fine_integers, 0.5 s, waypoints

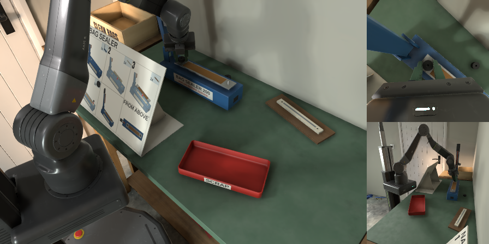R 572 286 101, 16 30 -94, 88 -47 0, 27. Base. Camera 144 -604 736, 29 64 -71, 87 -48 -7
57199,28636,10089,-25070,-15111,-4394,2671,0,0,0

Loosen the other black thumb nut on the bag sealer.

57335,28653,9990,-13399,-24873,-2349,2067,-8,7,0
